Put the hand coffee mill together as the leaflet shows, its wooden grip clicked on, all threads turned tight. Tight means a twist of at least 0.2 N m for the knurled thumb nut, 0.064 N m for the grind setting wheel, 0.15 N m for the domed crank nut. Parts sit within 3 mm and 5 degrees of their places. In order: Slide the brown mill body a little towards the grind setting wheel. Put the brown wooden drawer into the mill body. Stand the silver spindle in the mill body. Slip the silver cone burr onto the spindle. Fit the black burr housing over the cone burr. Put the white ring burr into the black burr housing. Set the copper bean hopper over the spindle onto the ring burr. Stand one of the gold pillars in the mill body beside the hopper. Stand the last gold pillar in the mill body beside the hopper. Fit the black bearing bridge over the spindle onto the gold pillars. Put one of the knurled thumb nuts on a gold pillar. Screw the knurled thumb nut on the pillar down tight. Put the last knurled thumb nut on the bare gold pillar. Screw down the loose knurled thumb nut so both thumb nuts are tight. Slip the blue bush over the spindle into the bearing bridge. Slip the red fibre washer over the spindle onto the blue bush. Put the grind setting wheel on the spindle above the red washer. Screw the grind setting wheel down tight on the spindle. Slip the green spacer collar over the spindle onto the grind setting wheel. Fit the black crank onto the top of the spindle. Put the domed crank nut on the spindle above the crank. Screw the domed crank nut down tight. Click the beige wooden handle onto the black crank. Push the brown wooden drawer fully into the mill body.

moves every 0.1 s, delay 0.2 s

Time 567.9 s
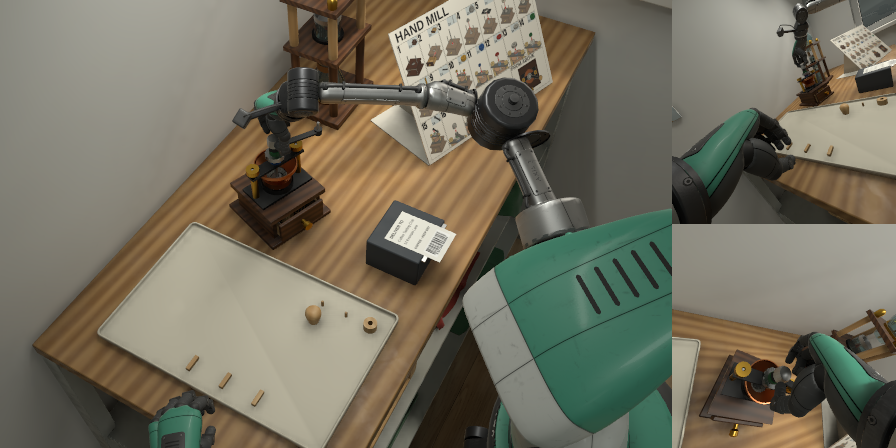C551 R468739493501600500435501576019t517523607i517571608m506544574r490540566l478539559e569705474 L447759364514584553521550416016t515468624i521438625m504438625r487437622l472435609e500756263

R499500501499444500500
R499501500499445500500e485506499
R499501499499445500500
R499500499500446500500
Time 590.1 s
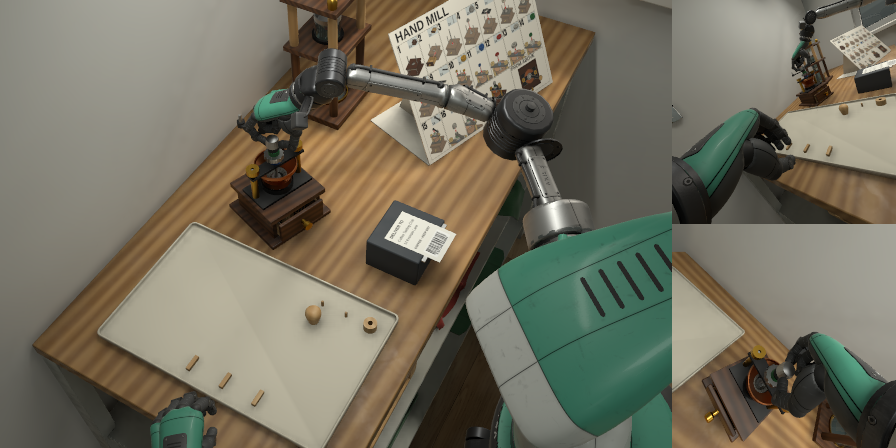C551 R468742493498600500409498541011t517530604i518566606m507545563r490543556l478542551e572713478 L448759363514583553521550416016t515468624i521438625m504438625r487437622l472435609e500756263

R498522502499516497500
R498522502499516498500
R498523502499517498500
R498523502499517497500
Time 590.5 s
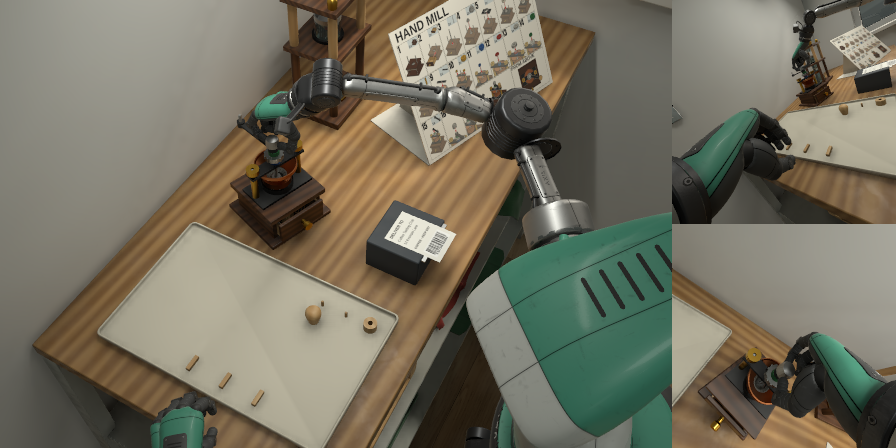C551 R468743493497600500420497560011t517530604i518566606m507545563r490543556l478542551e571712477 L448759363514583553521550416016t515468624i521438625m504438625r487437622l472435609e500756263

R498522503499516497500
R497522503499510497500
hold
hold
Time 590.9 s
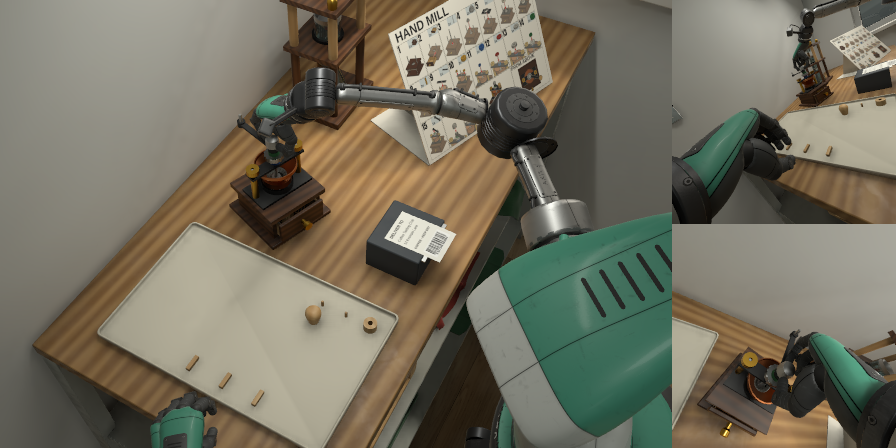C551 R468743493497600501433497574011t517530604i518566606m507545563r490543556l478542551e569711476 L448759363514583553521550416016t515468624i521438625m504438625r487437622l472435609e500756263

R498522503
R498522503499503497500
R498522503499509497500t503526488
R498523503499513497500
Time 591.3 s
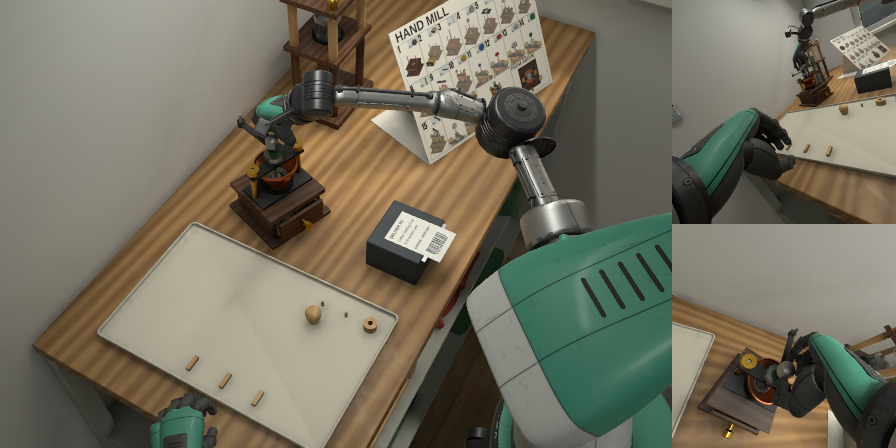C551 R468743493497600501435497576011t517530604i518566606m507545563r490543556l478542551e568711476 L448759363514583553521550416016t515468624i521438625m504438625r487437622l472435609e500756263

R498523502499515497500
R498523503499515497500
R498521504499515498500
R498521504499515498500
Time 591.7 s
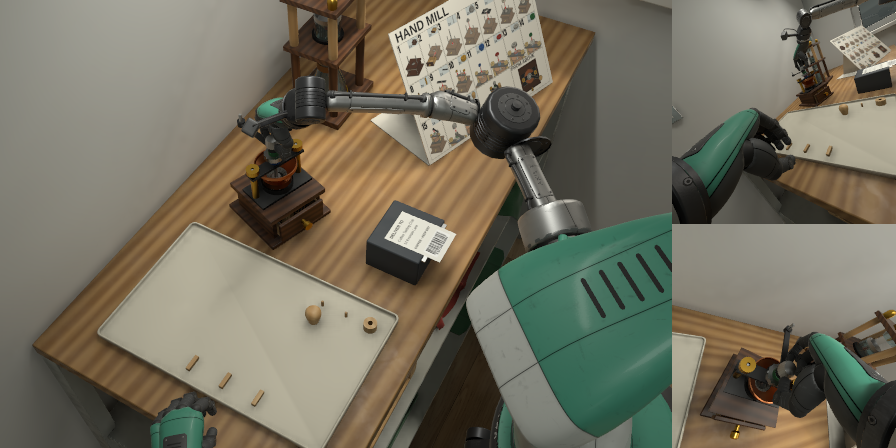C551 R468743492498600501452498588009t514531602i518566606m507545563r490543556l478542551e565710475 L448759363514583553521550416016t515468624i521438625m504438625r487437622l472435609e500756263

R499521504499516498500
R499522504499515498500
R499522504499515498500
R499522504499513497500
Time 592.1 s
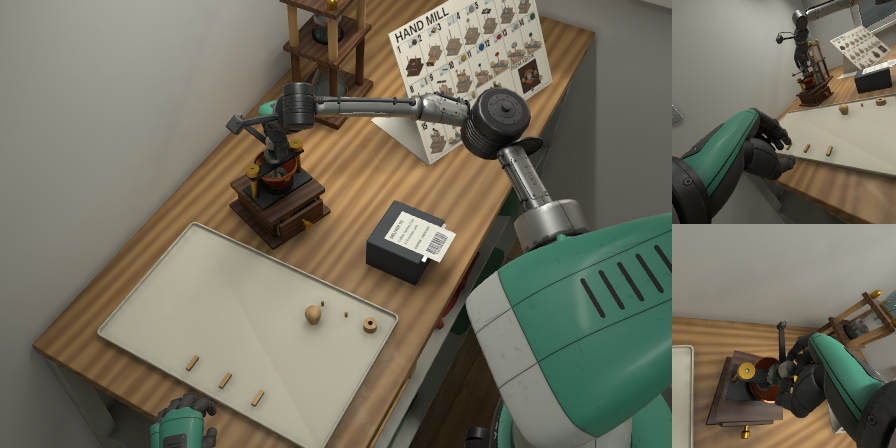C551 R468743492497600500471499596009t514531602i518566606m507545563r490543556l478542551e560709473 L448759363514583553521550416016t515468624i521438625m504438625r487437622l472435609e500756263

hold
hold
hold
R499522504500501498500
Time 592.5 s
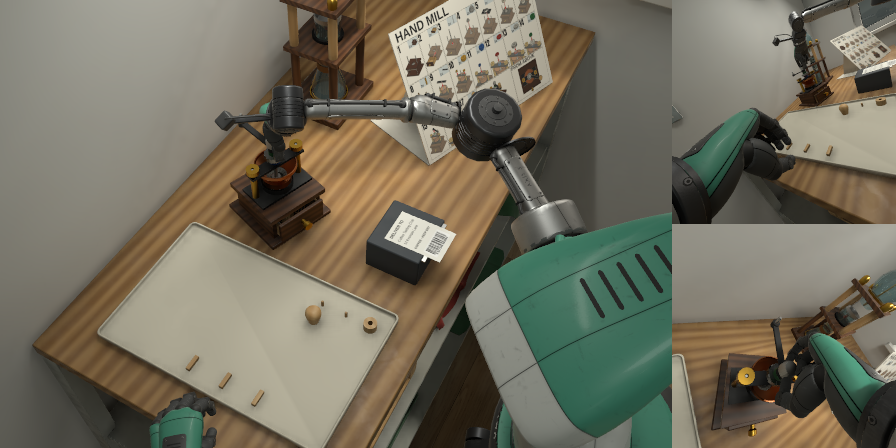C551 R468743492498600500480499598009t514531602i518566605m507545563r490543556l478542551e558708472 L448759363514583553521550416016t515468624i521438625m504438625r487437622l472435609e500756263

R499522504500506498500
R499522504499511498500
R499522504499514498500
R499523504499515498500
R499522504499516498500
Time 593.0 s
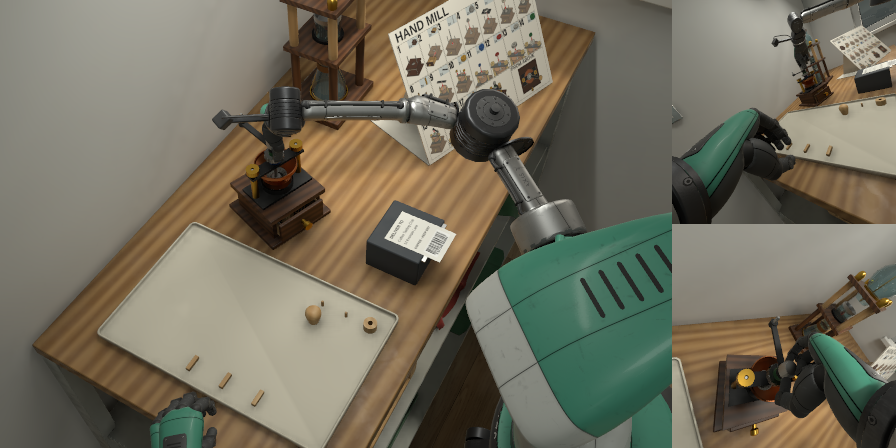C551 R468743492498600500489499599009t514531602i518566605m507545563r490543556l478542551e555708470 L448759363514583553521550416016t515468624i521438625m504438625r487437622l472435609e500756263

R499522504499516498500
R499522504499515498500
R499522504499515498500
R500521504499515498500
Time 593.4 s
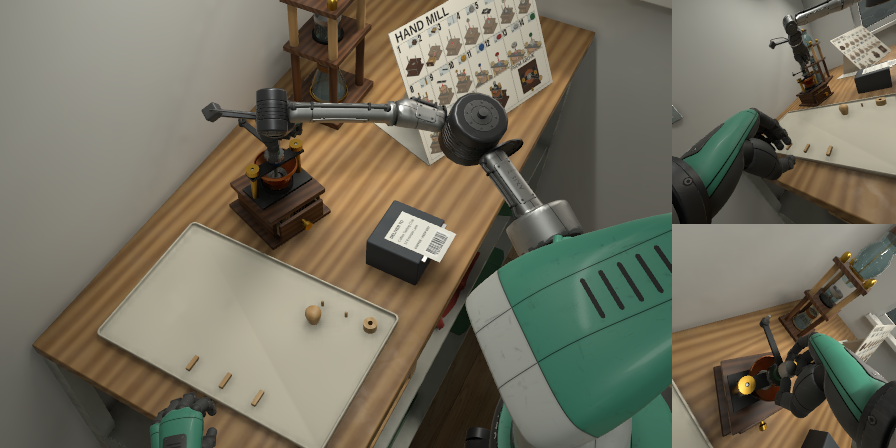C551 R468743492498600500513500599009t514531602i518566605m507545562r490543556l478542551e549707467 L448759363514583553521550416016t515468624i521438625m504438625r487437622l472435609e500756263

R499521504499515498500
R499521504500510497500
hold
R500521504500501498500
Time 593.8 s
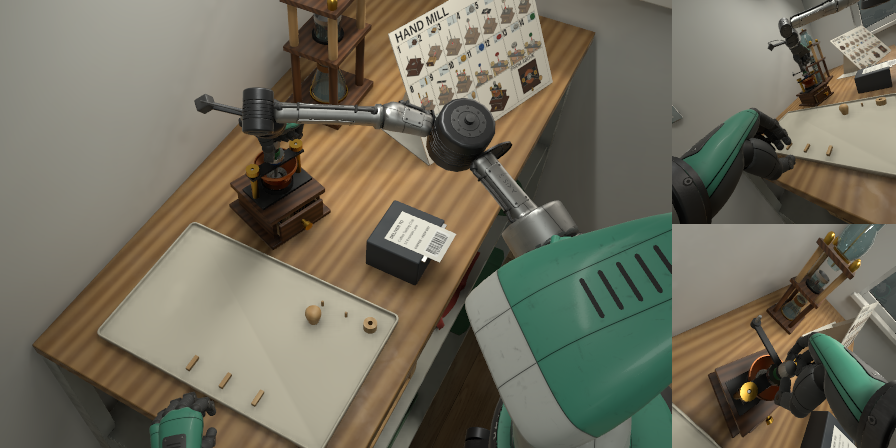C551 R468743492498600500531500595009t514531602i518566605m507545562r490543556l478542551e544707464 L448759363514583553521550416016t515468624i521438625m504438625r487437622l472435609e500756263

hold
hold
R500521504499501498500
R500521504499505498500
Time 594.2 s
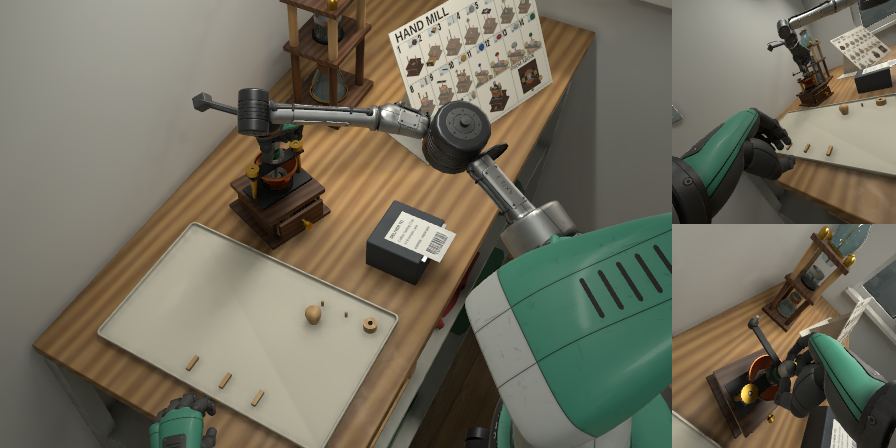C551 R468743492498600501532500595009t514531602i518566605m507545562r490543556l478542551e544707464 L448759363514583553521550416016t515468624i521438625m504438625r487437622l472435609e500756263

R500520504499511498500
R499520504499514498500t506524491
R500521504499514498500
R500520503500514499500
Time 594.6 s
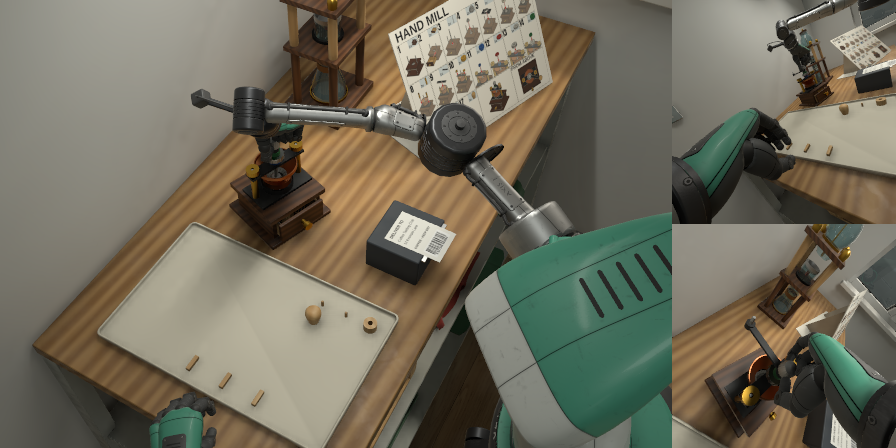C551 R468743492498600500543500590009t515531602i518566605m507545562r490543556l478542551e541707461 L447759363514583553521550416016t515468624i521438625m504438625r487437622l472435609e500756263

R500520504500514499500
R499520504499510498500
hold
hold
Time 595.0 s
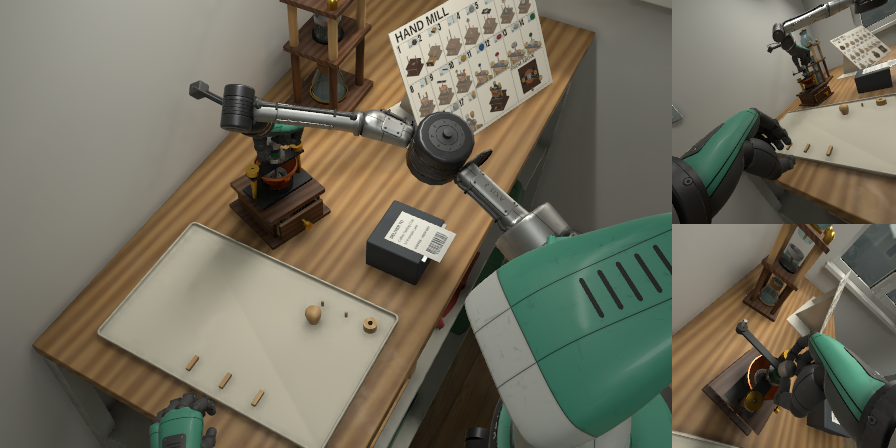C551 R468743492498600500558501582009t515531602i518566605m507545562r490543556l478542551e536708457 L448759363514583553521550416016t515468624i521438625m504438625r487437622l472435609e500756263

hold
R498503504500500500500
hold
hold
Rt506525487
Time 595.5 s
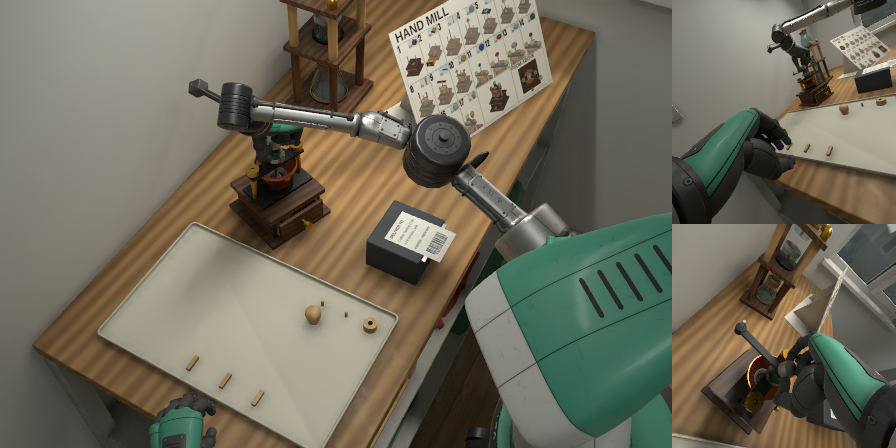C551 R467742492498600500558501581009t514530604i518565606m507545563r490543556l478542551e536708457 L447759364514583553521550416016t515468624i521438625m504438625r487437622l472435609e500756263

R500506501500500499500
R499501501500500500500
hold
R500501501
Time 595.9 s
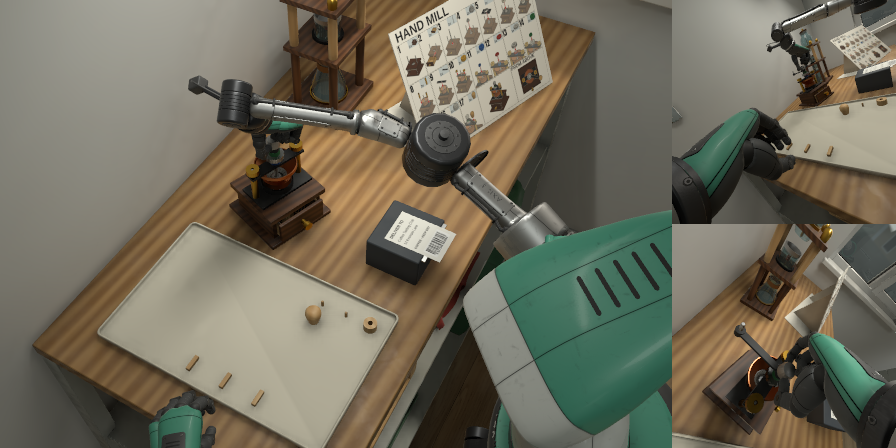C551 R467742492498600499558502581009t514530605i518564607m507545563r490543556l478542551e536708457 L447759364514584553521550416016t515468624i521438625m504438625r487437622l472435609e500756263

Rt507526485
R500500500500500500500
hold
hold
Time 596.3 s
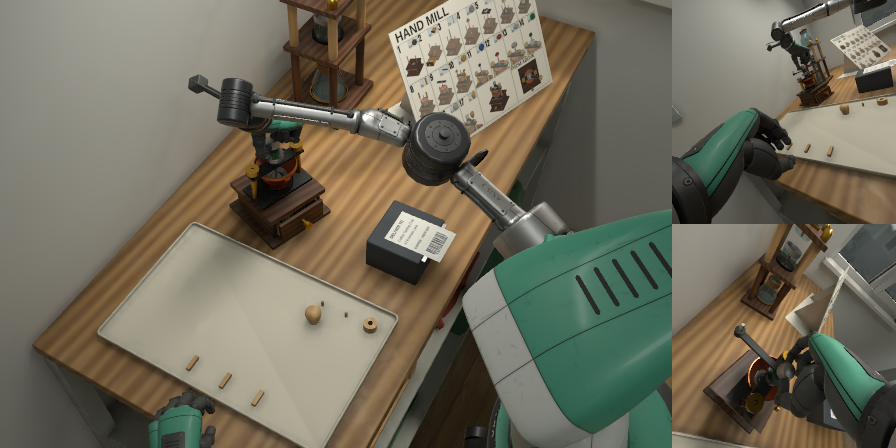C551 R467742492497600499558503581009t514531606i518564608m507545563r490543556l478542551e536708457 L447759364514584553521550416016t515468624i521438625m504438625r487437622l472435609e500756263

hold
Rt506525485i506474483
Rt503513494i503486494
Rt500499500i500499500
Ri499500500
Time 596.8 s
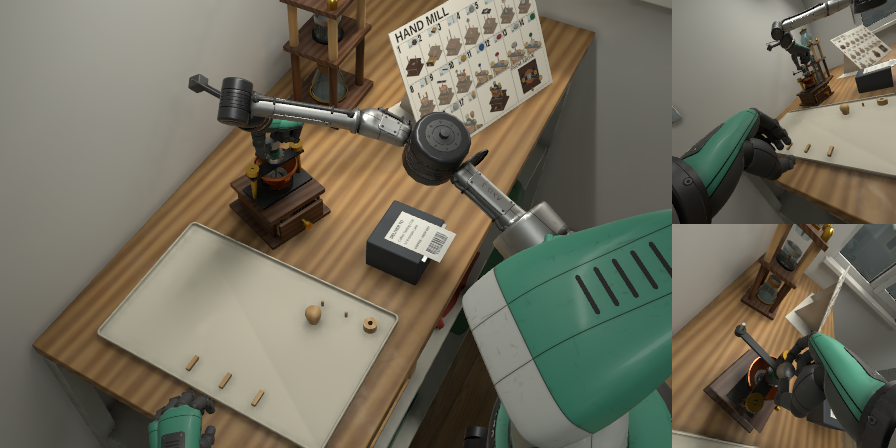C551 R467742492497600499558503581009t514531606i518564608m507545563r490543556l478542551e536708457 L447759364514584553521550416016t515468624i521438625m504438625r487437622l472435609e500756263

Rt500498500i499501500
Rt500498500i500501500
Rt500496499i500503499
Rt500494501i499505499m500499505r500499502l500499501
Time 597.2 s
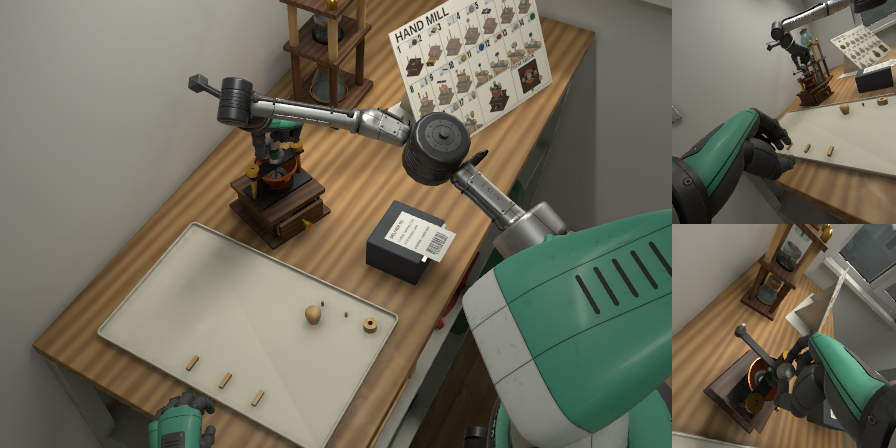C551 R467742492497600499558502581012t514528606i517567608m507545563r490543556l478542551e536708457 L447759364514584553521550416016t515468624i521438625m504438625r487437622l472435609e500756263

Rt501496500m500500506r500498506l501498505
Rt502498501i500502500m500500506r500498504l500499504
Rt502500500m500500506r500497504l500499503
Ri500499500r500498504l501498503
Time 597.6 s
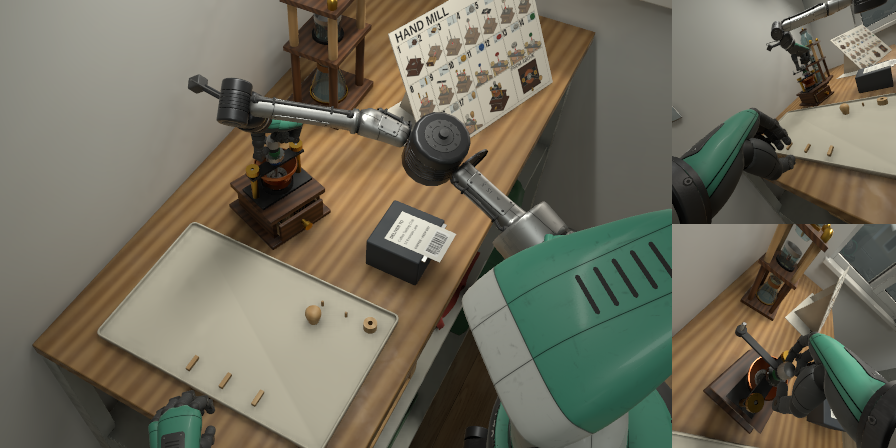C551 R467742492497600499558502581019t515523606i517571608m507544568r490541559l479540554e536708457 L447759364514584553521550416016t515468624i521438625m504438625r487437622l472435609e500756263

Rl501498503
Rm499500503
Rr500501502l500500502
Rm499500503
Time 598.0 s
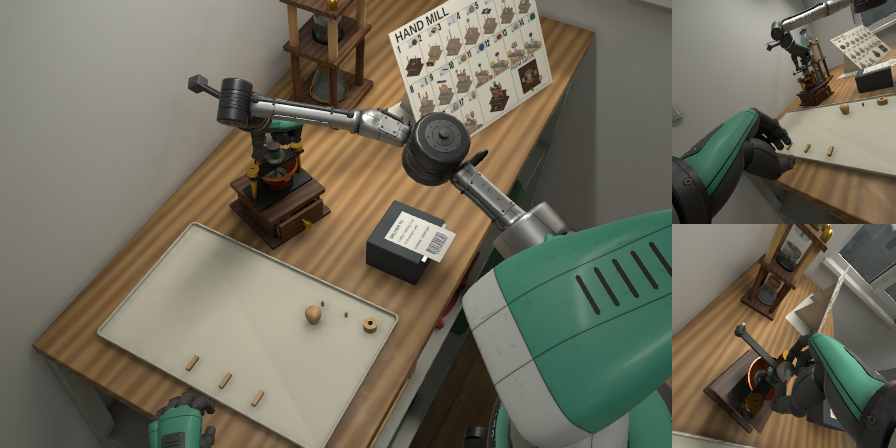C551 R467742492497600499558502581019t516523607i517570608m506544572r490539564l479538558e536708457 L447759364514584553521550416016t515468624i521438625m504438625r487437622l472435609e500756263

R501498501501500497500m500500503l500501501e496495493
R503492503502500495500m500500503l500501501e494491490
R503491503502492496500r500500501e505489500
R502495502501479498500m500500499e520491516
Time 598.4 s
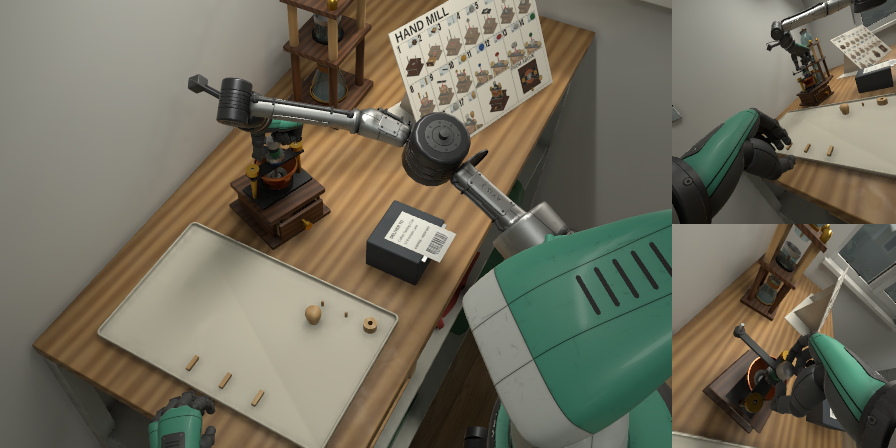C551 R468741493501600501558499581018t516523606i517570608m506543575r490540565l479539559e535706455 L447759364514584553521550416016t515468624i521438625m504438625r487437622l472435609e500756263

R502499502500464499500e537493529
R501500502500453499500
R500499501500447500500
R500500501500445500500
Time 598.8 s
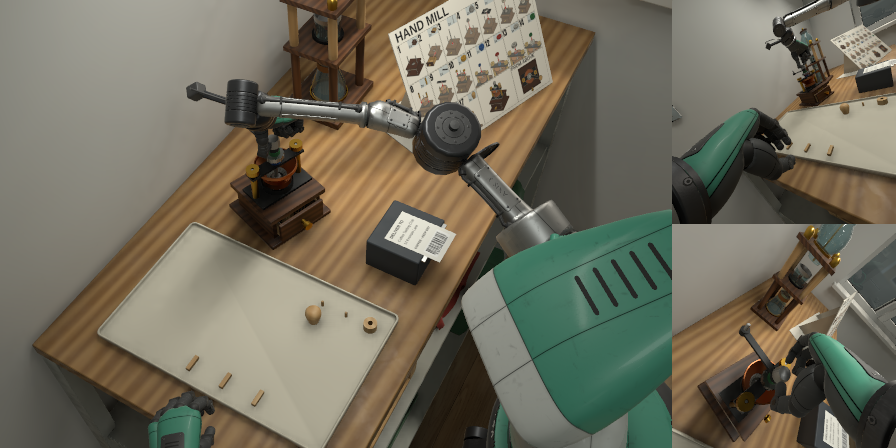C551 R468740493503600502517498599018t516523606i517570608m506543575r490540566l478539560e547703464 L447759364514584553521550416016t515468624i521438625m504438625r487437622l472435609e500756263

R500500501500444500500e548514526
R500499501500444500500
R500499501500444500500
R500500501500444500500
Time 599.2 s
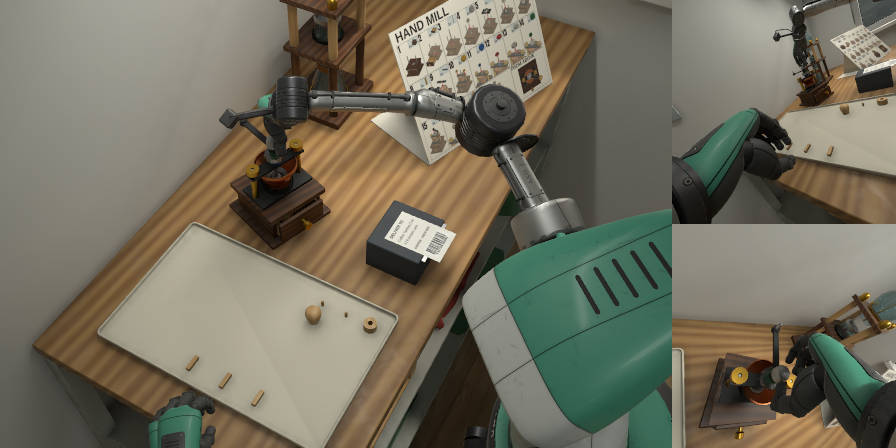C551 R468740493501600503450498587018t516523606i517570608m506543574r490540566l478539560e566708475 L447759364514584553521550416016t515468624i521438625m504438625r487437622l472435609e500756263

R499501501499445500500e514512506
R499501501499445500500
R499500501499444500500
R499500500499444500500
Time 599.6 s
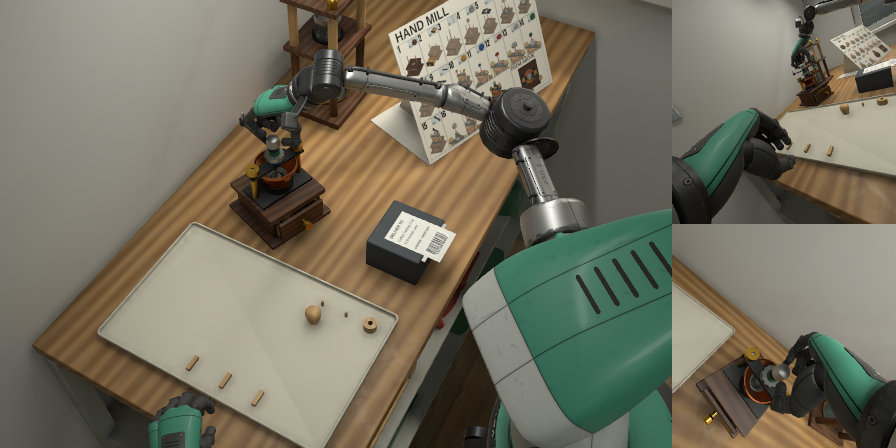C551 R468740493499600502403499526018t516523606i517570608m506543574r490540566l478539560e572714478 L447759364514584553521550416016t515468624i521438625m504438625r487437622l472435609e500756263

R499500499499449500500
R499501498500458500500
R499501498500472500500
R500500499500487500500e484496493
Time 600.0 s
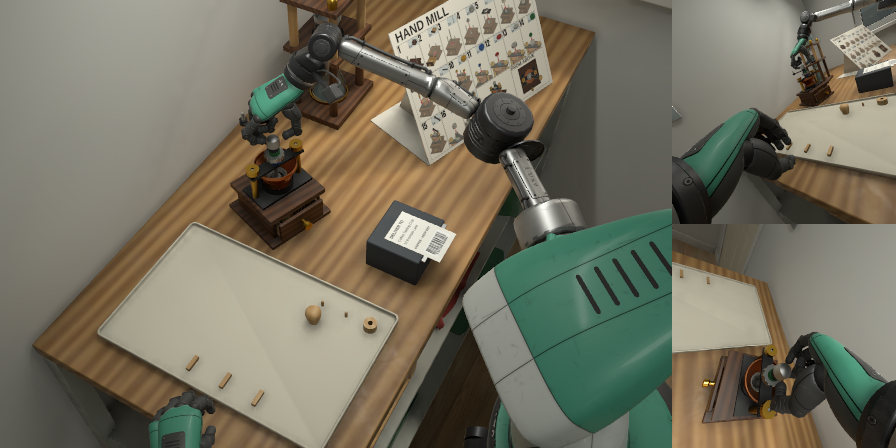C551 R467740494497600500414498448018t516523606i517570608m506543574r490540566l478539560e559714474 L447759364514584553521550416016t515468624i521438625m504438625r487437622l472435609e500756263

hold
hold
hold
R500500500500500500500
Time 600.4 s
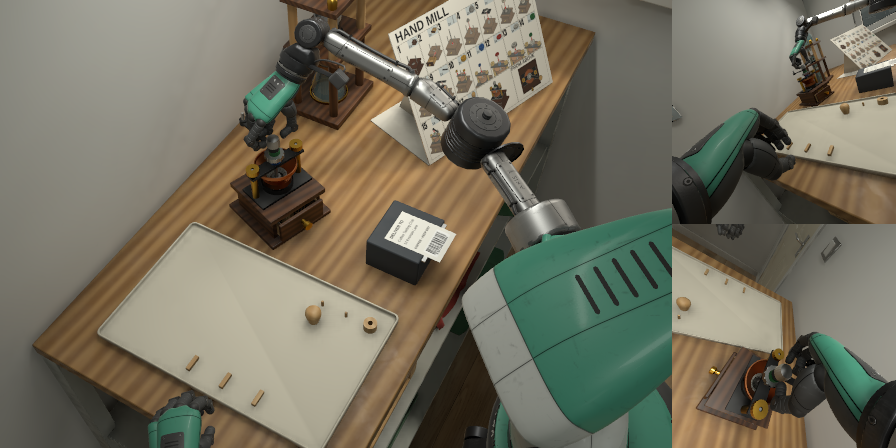C551 R468740493497600500421498439018t516523606i517570608m506543574r490540566l478539560e555713472 L447759364514584553521550416016t515468624i521438625m504438625r487437622l472435609e500756263

R500500500
R499499499500500499500
R498498499500500497500t500501500
R498497498t501505500i501495500
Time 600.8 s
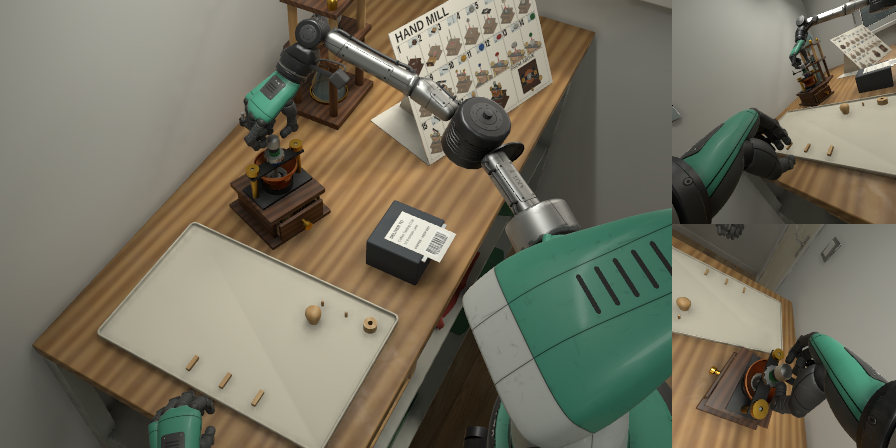C551 R467740493498600500421498439018t516523606i517570608m506543574r490540566l478539560e555713472 L447759364514584553521550416016t515468624i521438625m504438625r487437622l472435609e500756263

hold
Ri501495500
Rt500498500i500495500
Rt500497500i500495500
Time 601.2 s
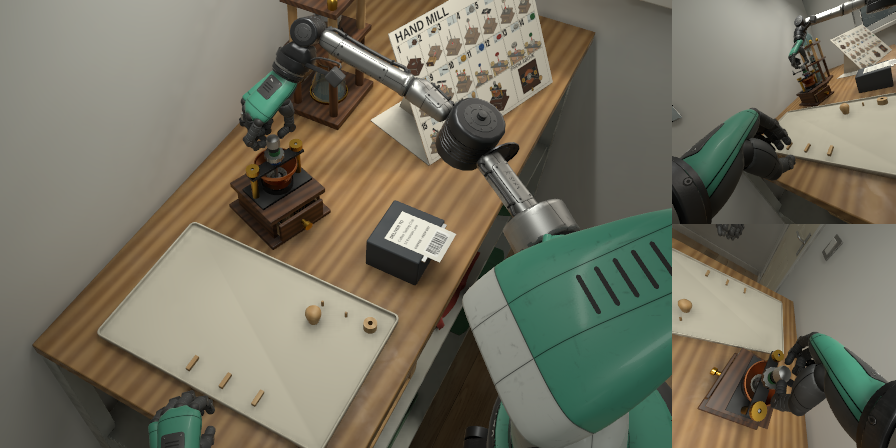C551 R467739493500600500421500439012t517528607i518566608m506543574r490540566l478539560e552712470 L447759364514584553521550416016t515468624i521438625m504438625r487437622l472435609e500756263

Ri499500500
R500500500t500502499i500498499m500500499r500500499l500500499
Rt500504498i500497498m500500497r500500497l501500498
Rt500505498i501496498l501500497
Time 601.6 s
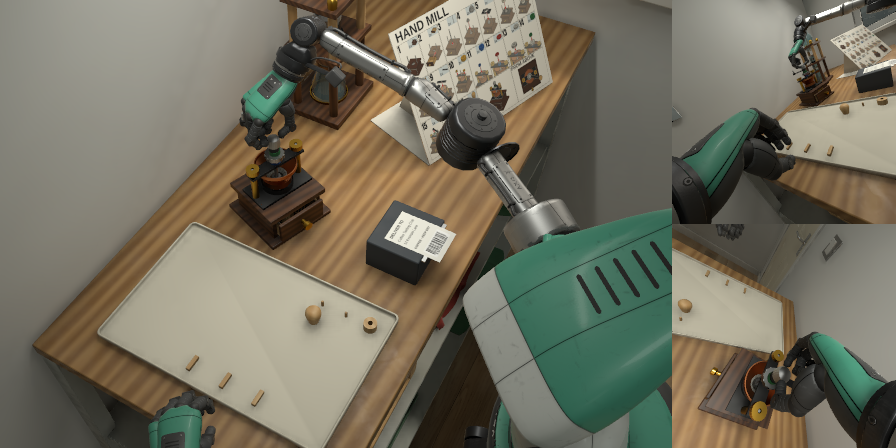C551 R467739493500600500421500439013t517525607i518564608m506543574r490540566l478539560e552712470 L447759364514584553521550416016t515468624i521438625m504438625r487437622l472435609e500756263

Rt500504499i501496499m500500497r500500497
R500501500500508500500t500504499i501495498m500500497r500500497l500500498
R500502501500521500500t500505498i501494497m500500497l500500498
R501503502500535500500i501493497m500500497r500500497l500500498
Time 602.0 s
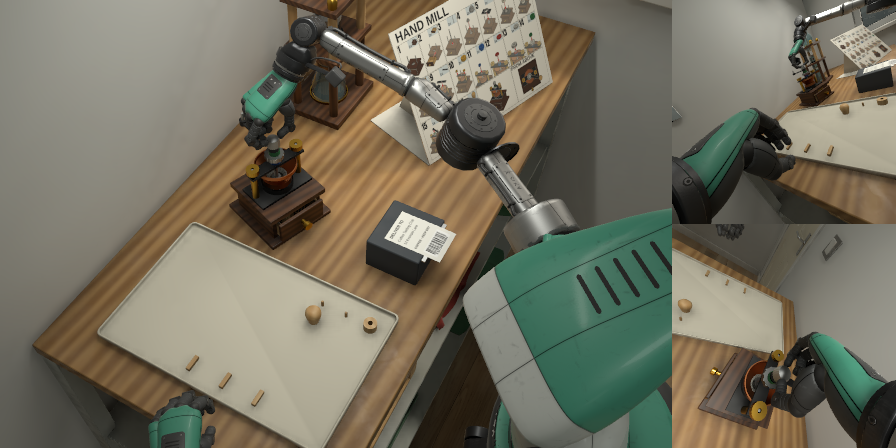C551 R467739493500600500421500439011t517528606i518564608m506543571r490540563l479539557e554713471 L447759364514584553521550416016t515468624i521438625m504438625r487437622l472435609e500756263

R501502502500547500500e540501515
R501502502500553501500t501506497i501492497m501500497r500501498l500501498
R500501501500555501500
R500501501500556501500m500500497r499501498l500501498e511491500
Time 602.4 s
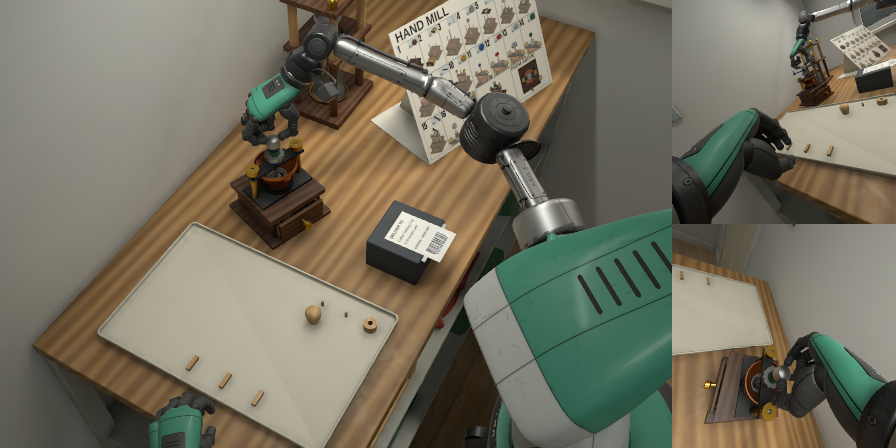C551 R467739493501600500401501487010t517528607i518564607m506543567r491540560l479539554e568713477 L447759364514584553521550416016t515468624i521438625m504438625r487437622l472435609e500756263

R500501501500556501500
R501501500500556501500
R500501500500555501500i501491497m500501499r500501498l500501499e476483488
R500501500500555500500
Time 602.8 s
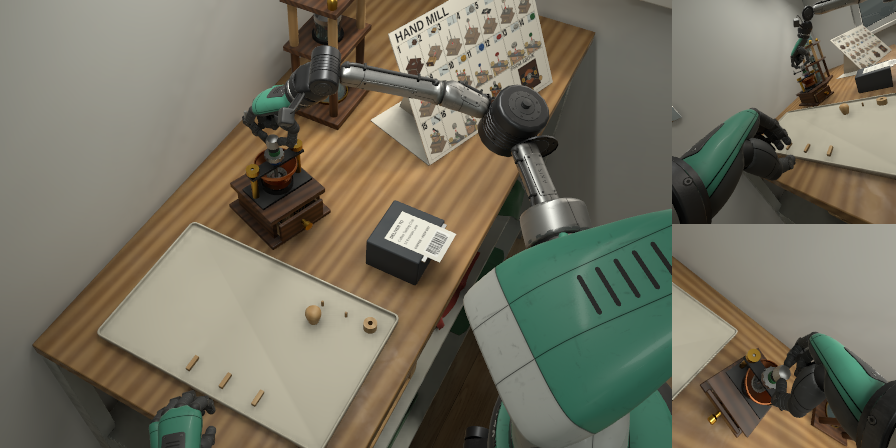C551 R468740493500600499426501568010t517528607i518564608m506543564r490541558l478541552e569709476 L447759364514584553521550416016t515468624i521438625m504438625r487437622l472435609e500756263

R500501500500556500500
R500501499500556500500e455486473
R500501499500556500500m500501499r500502499l500500499
R500501499501550500500
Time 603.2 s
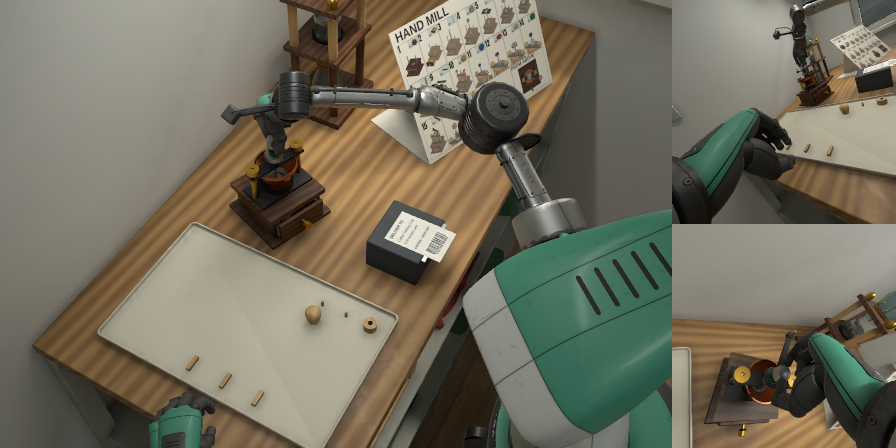C551 R468740493499600499495501600011t517528607i518564608m506544563r490542556l478542552e554703468 L447759364514584553521550416016t515468624i521438625m504438625r487437622l472435609e500756263

R500502499500542500500i501492497
R500502499500528500500t501503498i501496498r500499500
R500502499500513499500t500499500i500499500m500499501l500500501
Ri500501500
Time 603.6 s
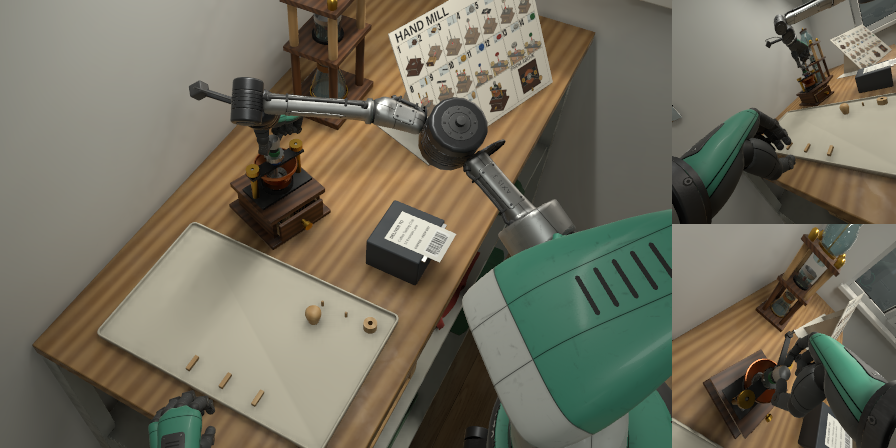C551 R468739493499600500548500588011t517528607i518564608m506545562r490543555l478542551e538703457 L447759364514584553521550416016t515468624i521438625m504438625r487437622l472435609e500756263

Rt500498500i500502500
Rt500497500i500503500
Rt499496500i499504500
Ri499506500m500499504r500499504l500500501
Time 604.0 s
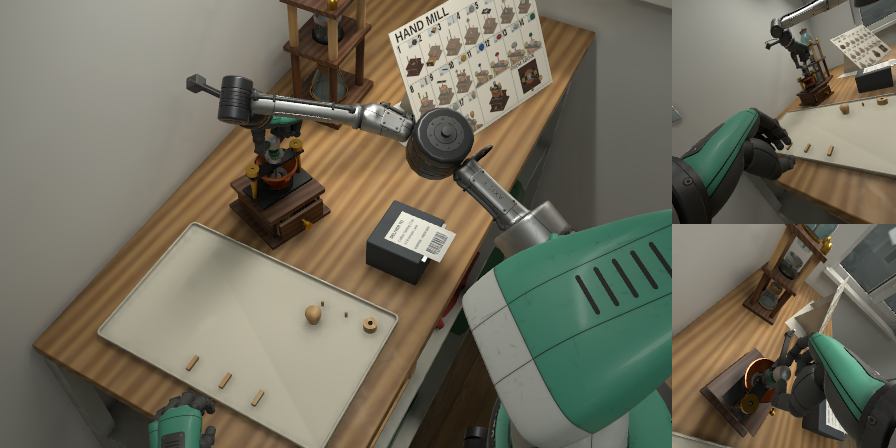C551 R468740493500600500553500585014t517526607i518566608m506544563r490542556l478542551e537704456 L447759364514584553521550416016t515468624i521438625m504438625r487437622l472435609e500756263

Ri499504500m500499507r500499503l501498503
Rm500499507r500499507l501499503
Rm500500506r500499505l501498505
R500498501500492500500i500499500m500501504r500500503
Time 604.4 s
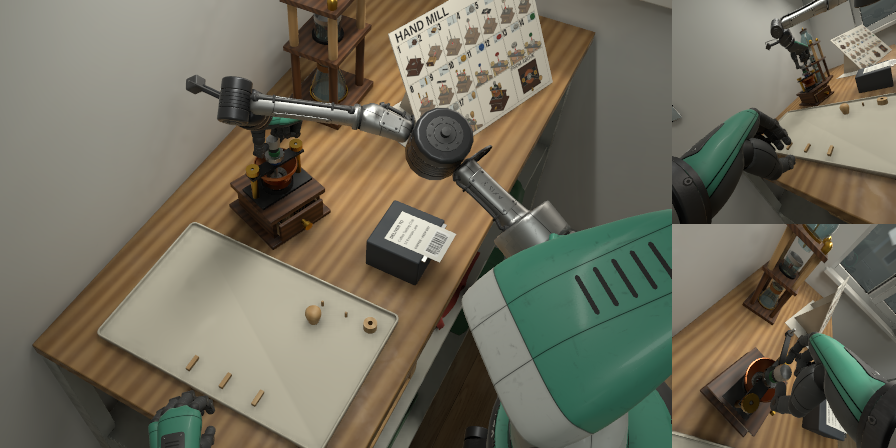C551 R468740492500600500553500585019t516523607i517571608m506543568r490541559l478540553e537704456 L447759364514584553521550416016t515468624i521438625m504438625r487437622l472435609e500756263

R500497501500480500500r500500502l501499504
R500496501500465500500m500500502r500500502e534491524
R501498502500454500500m500500501
R501499502500448500500r500500502l500500501
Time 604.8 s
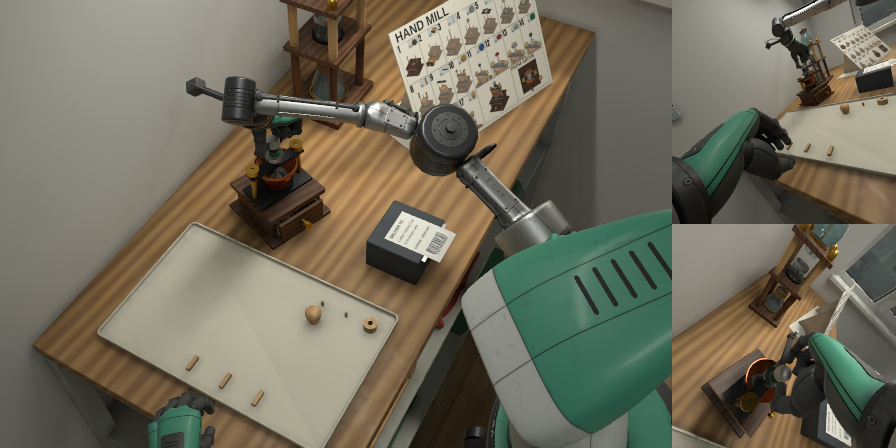C551 R467739493500600500529500596019t516523607i517570608m506544574r490540564l479539559e544702461 L447759364514584553521550416016t515468624i521438625m504438625r487437622l472435609e500756263

R500500501500446500500
R499499501500445500500e543515524
R500500501500445500500
R500499501500445500500
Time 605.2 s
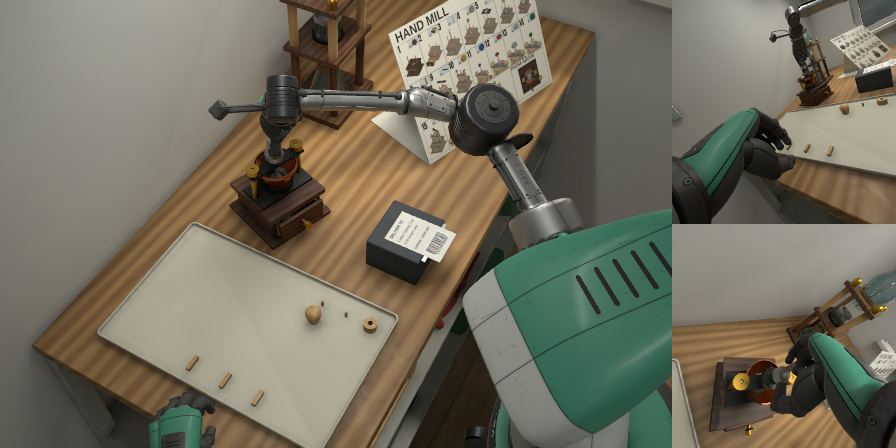C551 R467739493501600500456500590019t516523607i517570608m506544574r490540566l479539560e562705472 L447759364514584553521550416016t515468624i521438625m504438625r487437622l472435609e500756263

R500500501500445500500e520515510
R499500501500445500500
R499500501500445500500
R499501500499446500500
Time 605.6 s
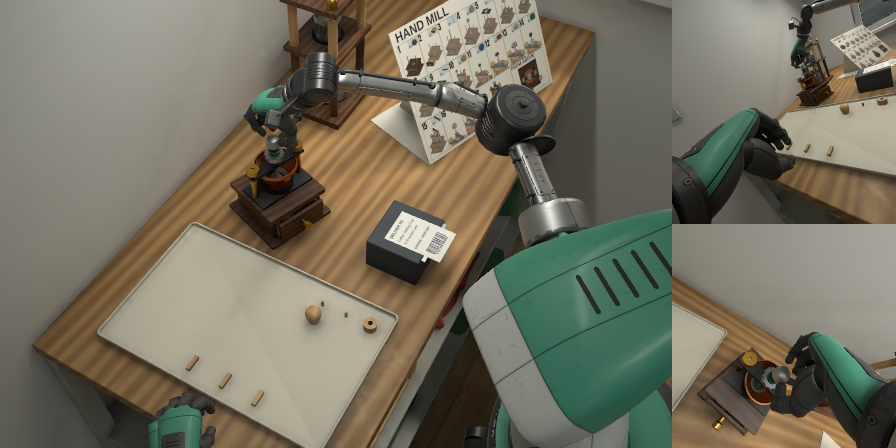C551 R467739493501600500409501542019t516523607i517570608m506544574r490540566l479539560e571711477 L447759364514584553521550416016t515468624i521438625m504438625r487437622l472435609e500755263

R499501500499446500500
R499501499500450500500
R499501498500458500500e459495482 Le499500500
R500500498500472500500
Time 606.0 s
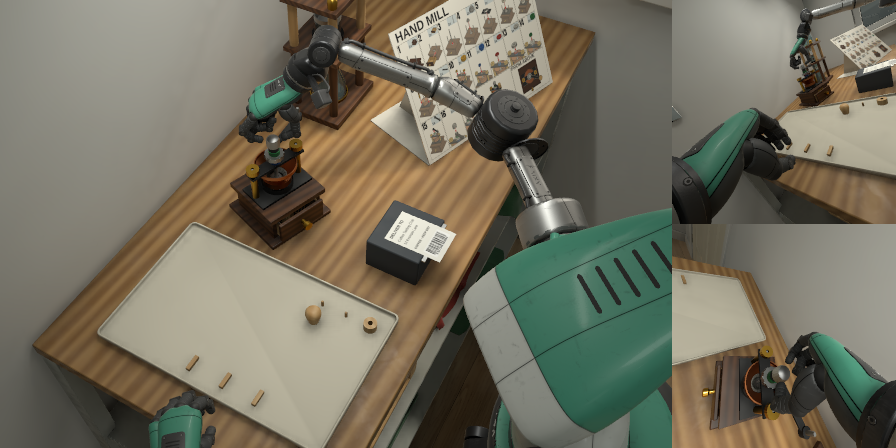C551 R467739493500600500405500468019t516523607i517570608m506544574r490540566l479539560e561713474 L447759364514584553521550416016t515468624i521438625m504438625r487437622l472435609e500756263

R500499499
R501500500500497500500
hold
hold
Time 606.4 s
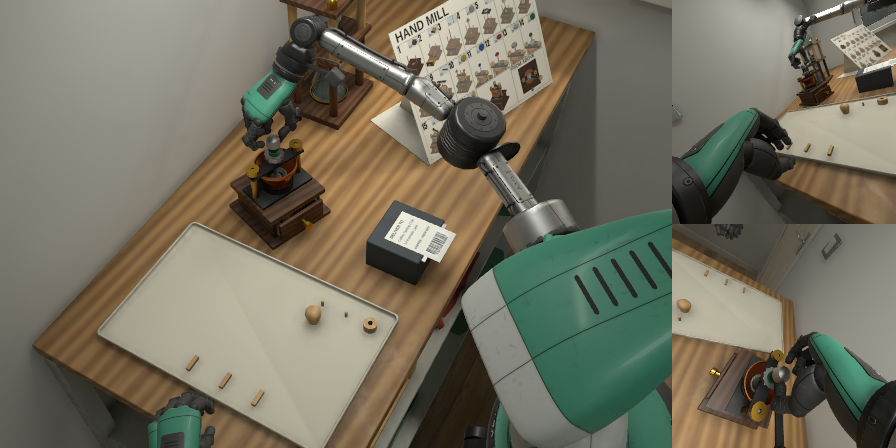C551 R467739493500600500421500439019t516523607i517570608m506544574r490540566l479539560e552712470 L447759364514584553521550416016t515468624i521438625m504438625r487437622l472435609e500756263

hold
hold
R500498500
Rt501503500i501497500
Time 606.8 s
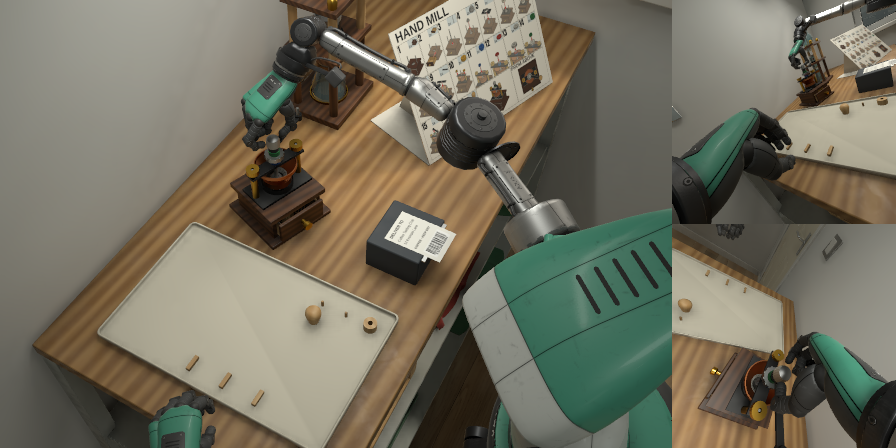C551 R467739493500600500421500439019t516523607i517570608m506544574r490540566l479539560e552712470 L447759364514584553521550416016t515468624i521438625m504438625r487437622l472435609e500756263

R500498500t501505500i501495500
Ri501495500
Ri500495500
Rt500502500i500495500
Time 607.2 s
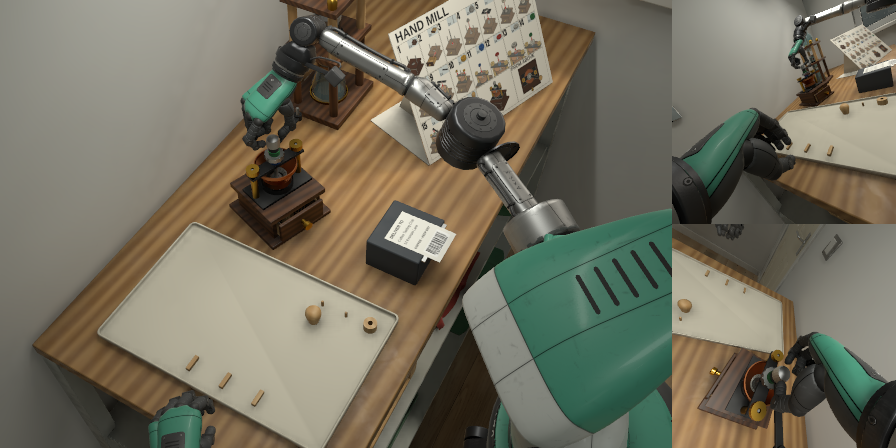C551 R467739493500600500421500439013t517527607i518566608m506544574r490540566l479539560e552712470 L447759364514584553521550416016t515468624i521438625m504438625r487437622l472435609e500756263

Rt500497500i501495500
Rt500503498i501495498
Rt502516492i503486491m500500497r500500497l500501498
Rt503526486i505478484l501500497
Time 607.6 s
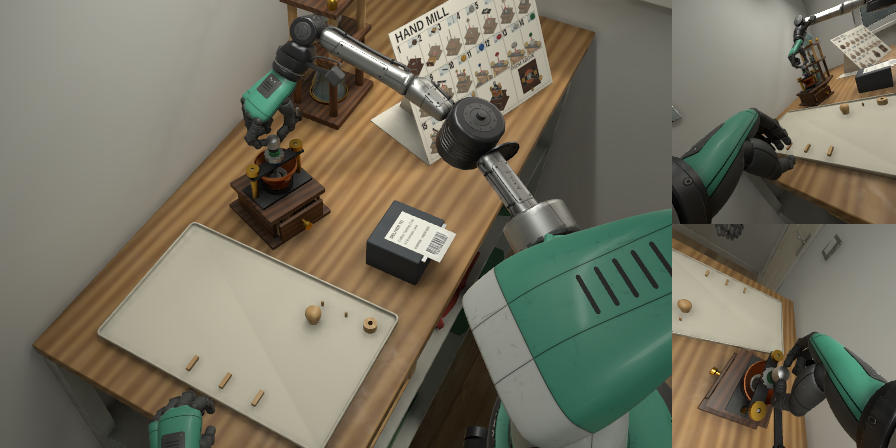C551 R466739493500600500421500439012t517526607i518562608m506544574r490540566l479539560e552712470 L447759364514584553521550416016t515468624i521438625m504438625r487437622l472435609e500756263

Rt503528484i506474480m500500497r500500497l501500497
Rt503529482i506472479m500500497r500500497l501500497
Rm500500497
Rm500500497r500500497l500500498
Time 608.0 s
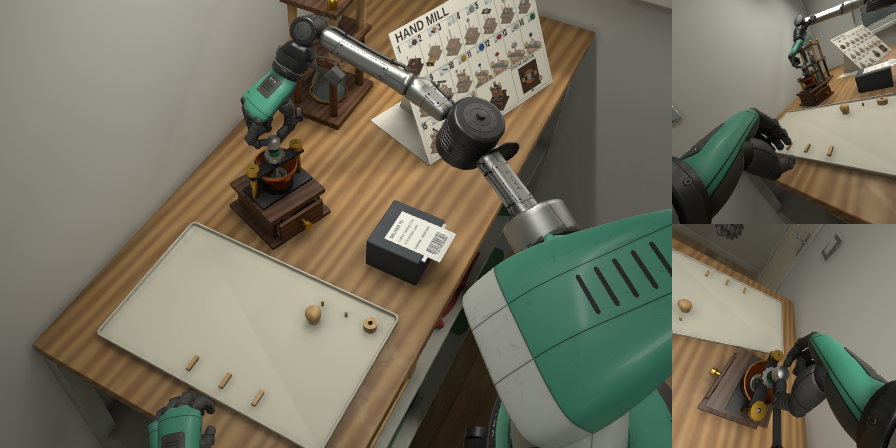C551 R467739493500600500421500439010t518528607i518563609m506544570r490540562l479539556e552712470 L447759364514584553521550416016t515468624i521438625m504438625r487437622l472435609e500756263

Ri507471478m500500497r500500497l500500498
hold
R500501500m500500497r500501497l500501498
R500504500
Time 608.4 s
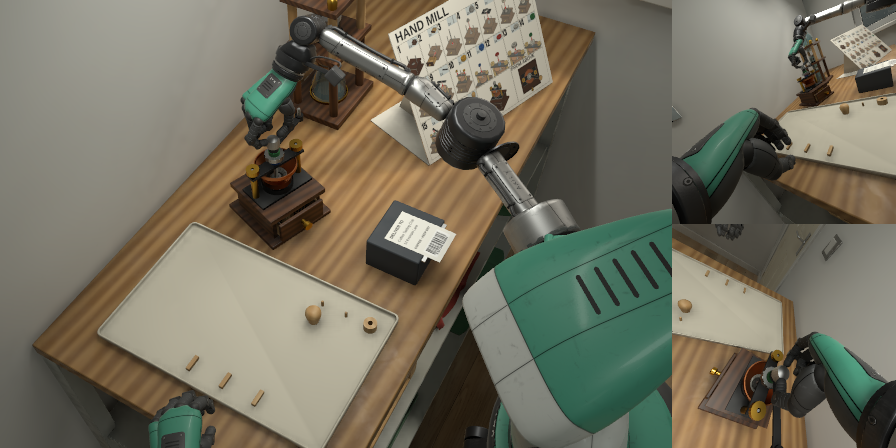C551 R467738493500600500421500439010t518529607i517564609m506544567r491540559l479539554e552712470 L447759364514584553521550416016t515468624i521438625m504438625r487437622l472435609e500756263

R500507500
R499510500m500501498r499501499l500501499
R499512501
R499514501
